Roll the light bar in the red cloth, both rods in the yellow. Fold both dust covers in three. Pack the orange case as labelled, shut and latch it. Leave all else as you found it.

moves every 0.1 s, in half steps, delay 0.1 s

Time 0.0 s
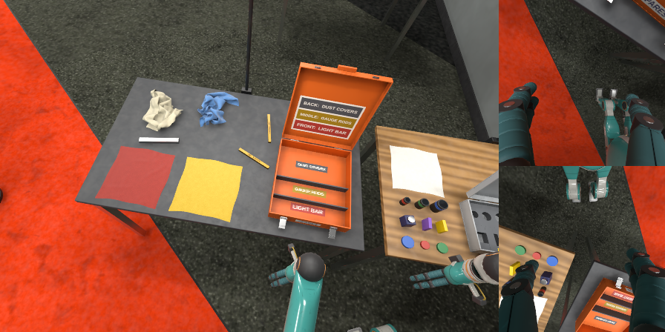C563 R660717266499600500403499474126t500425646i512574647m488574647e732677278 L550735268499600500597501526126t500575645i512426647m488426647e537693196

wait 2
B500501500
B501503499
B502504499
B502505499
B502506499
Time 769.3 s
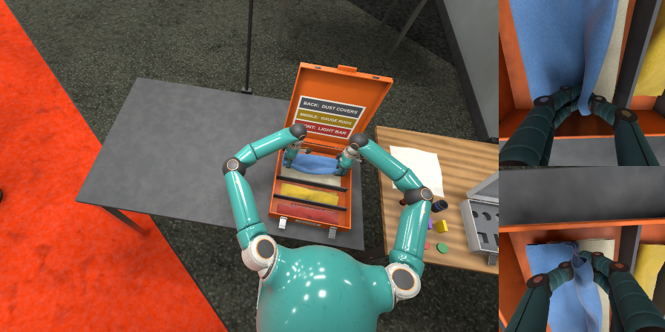C563 R619770385498600491481491402000t500491646i512504647m488505646e671721335 L561770394499600490482490402000t500511646i512495648m488495647e497723362

R501504497496500500500
hold
hold
hold
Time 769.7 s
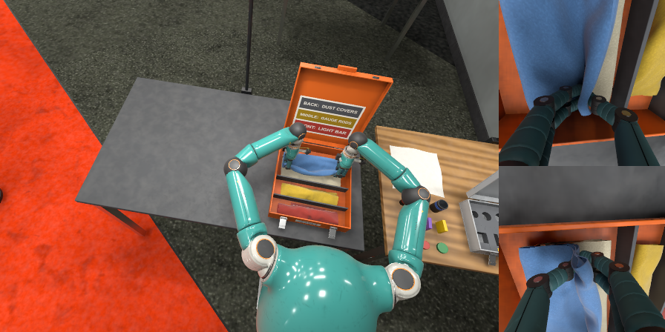C563 R619772384497599486481486403000t500491646i512504647m488505646e669722335 L561772393498599486482485403000t500511646i512495648m488495647e498724363

hold
R499500498t500527484i500478487m500481489 L499500498498502501500t500472483i500522487m500520488
R499500498497500499500t500513492i500492494m500493495 L498500497t500485492i500509494m500507495
R498500497494500501500t500497498i500508498m500508499 L500500496497500502500t500502498i500493498m500493499
R498498497494500501500t500490500i500513499m500513500 L499498494494500501500t500508499i500488499m500488500
R500498496494500501500t500489501i500514500m500513501 L500498496494500501500t500510500i500487500m500488501e505488501
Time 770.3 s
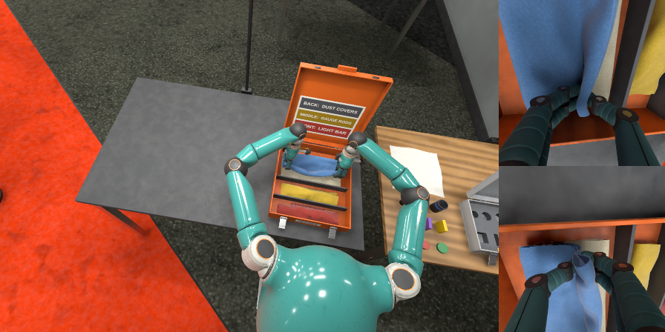C563 R618772383497599483481483403005t500488644i512510646m488510645e669722336 L561772392497598483482483403006t500513645i512490646m488489646e499724363

R500496496494500501500i500510501 L500496496494500501500m500491501e502484499
R499496494494500501500t500497501i500504501m500503501 L500496496494500501500t500503500i500496500m500497500e504484500
R500498496494500501500 L500498496494500501500e504486500
Rt500501500i500499500 Lt500499500i500501500e503496501
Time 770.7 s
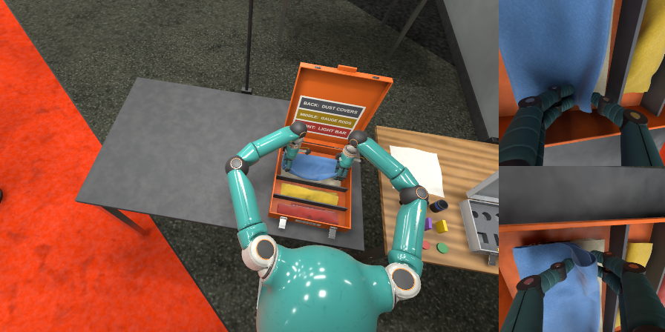C563 R618771382496598479482478404022t500480646i512519647m488519647e668722336 L560771391496598479482478404022t500520645i512481646m488482647e500721363

Re500496500
hold
hold
hold
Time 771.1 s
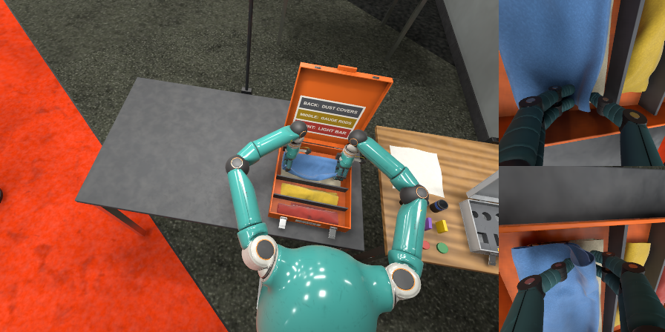C563 R618771382496598478482478404020t500481646i512518647m488518647e668721336 L560771391495597478482478404021t500519645i512482647m488482646e500721363

R500500500
R498496497498498501500 L498498497497500499500
R498492492496498500500 L498492492494500501500
R498490489491500501500 L498490489491500501500
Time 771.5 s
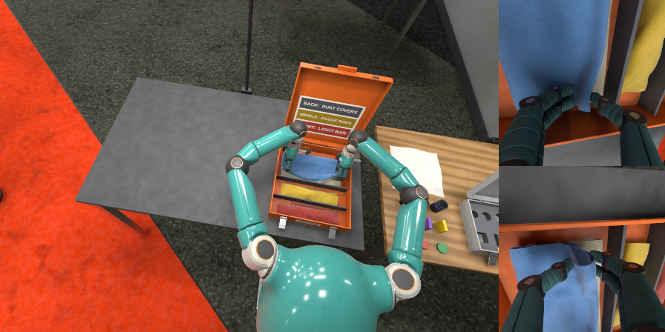C563 R618770381496597477482476404020t500481646i512518647m488518647e667721336 L560770390495597476482476405020t500519645i512482647m488482646e500721363

R499488487489500502500 L499488487491500501500
R497486488e499484498 L497488488494500501500e497484499
R497484488e504476495 L497486488e495476499
R498484489502500499500e509478495 L497484488502500499500e491482494
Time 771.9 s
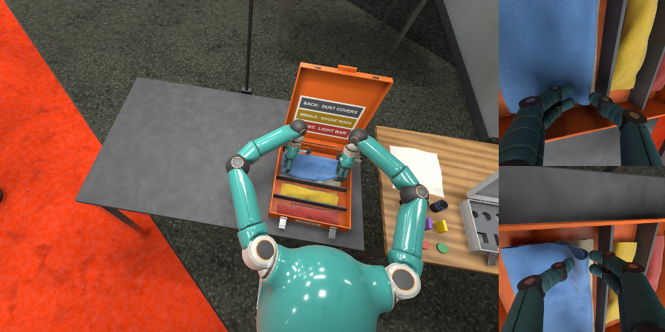C563 R618767378495596472483472406020t500481646i512518647m488518647e667718336 L560768387494596472482471406020t500519645i512482647m488482646e500718363

R498484489 L498482489e487486494
R498484489503500501500 L498482489504500500500
R498482489504500500500 L498482489
R498478489506500499500 L499478491504500500500
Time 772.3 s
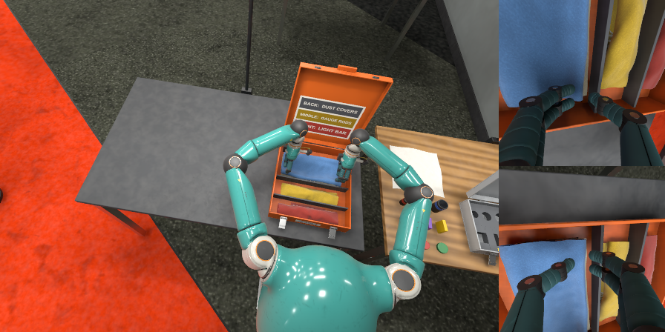C563 R617764376495596474483474405020t500481646i512518647m488518647e669716335 L559764385495596474482474405020t500519645i512482647m488482646e498716362

R498478489508500498500 L498476492508500498500
R498476492508500498500 L498476492510500497500
R499474494511500498500 L499474491511500498500
R500472493511500498500 L500472493511500498500
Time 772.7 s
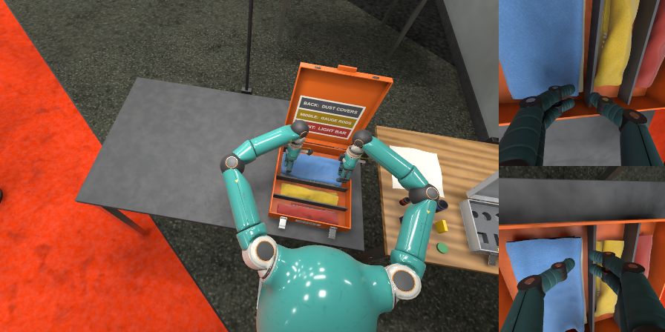C563 R617759375497598480482479404020t500481646i512518647m488518647e671713334 L559759383496598480482479404020t500519645i512482647m488482646e495713361

R500472493511500498500 L499472494511500498500
R500474496511500498500 L498474497511500498500
R498476497510500497500 L498476497509500499500
R498476497508500498500 L501476497508500498500
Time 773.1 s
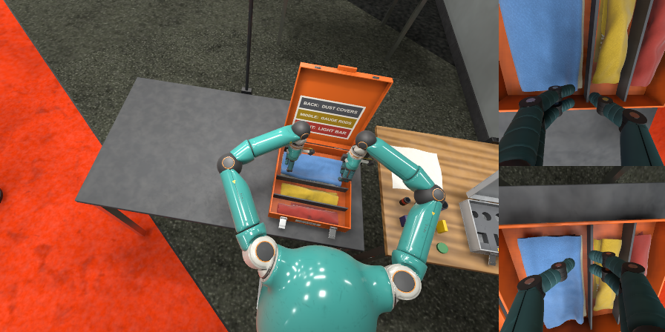C563 R617753373498599489482489402020t500481646i512518647m488518647e673709331 L558753382498599489481488402020t500519645i512482647m488482646e492709359

R501476497509500499500 L501476497508500498500
R502478499509500499500e506482491 L499476498509500499500
R500478500508500498500e504478491 L499478498509500499500
R499476498508500498500e501484495 L499478498509500499500
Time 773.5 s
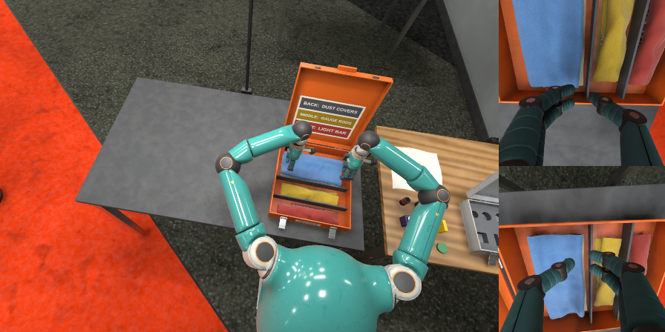C563 R617749373499600494482494402020t500481646i512518647m488518647e674707330 L559749382499600494481494402020t500519645i512482647m488482646e491707358

R499476498511500498500e503484493 L499476498508500498500
R499482498e503486493 L502480499508500498500
Re501494497
R500500500500500500500
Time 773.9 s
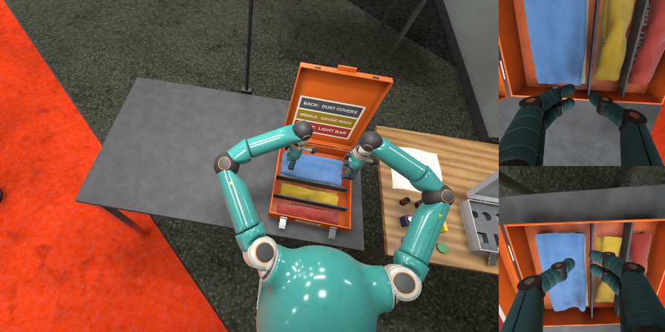C563 R617744373500600500482500402020t500481646i512518647m488518647e675703329 L559744382500600500481500402020t500519645i512482647m488482646e490705357

hold
hold
R511498498506500499500t500492500i500508500m500508500 L489486513500496488500t500509500i500491500m500491500
R520498495511500498500t500483500i500517500m500516500 L480474529500494477500t500517500i500483500m500483500
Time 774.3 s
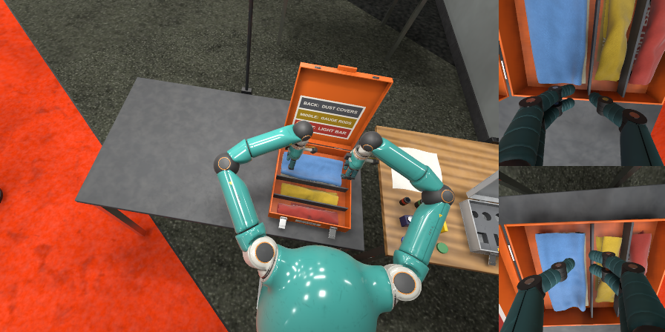C563 R618744373501600502482502402023t500480646i512519647m488520647e676703328 L558743383503600500482501402023t500521645i512481647m488480646e489705356

R522498494512500497500t500476500i500524500m500524500 L474470534499492471500t500518500i500481500m500482500
R523498495512502497500t500473500i500527500m500527500 L476470533499492471500i500487500m500487500
R523496495512502497500t500473500i500528500m500528500 L476470533500492472500t500506500
R522496494512500497500t500475499i500525499m500525499 L477470532500492472500e463502478
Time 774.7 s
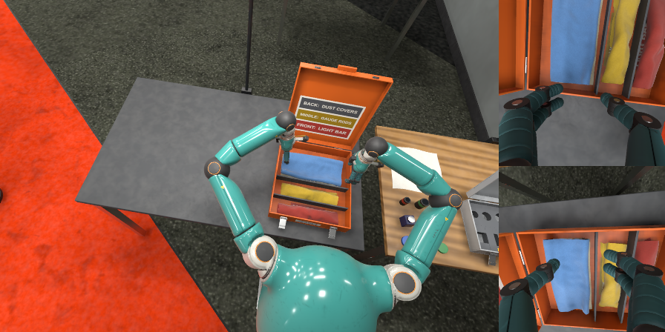C563 R622744372502599510481510402074t500454646i512545647m488545647e680703325 L554737390522598500488503401057t500537645i512464647m488464647e482706353

R522498494512500497500t500484499i500517499 L477470532499492471500e466502479
R525498494512500497500 L476472533499490471500
R523498495512500497500i500503500 L476472533500490472500
R523498495512500497500t500499500 L477470532500492472500
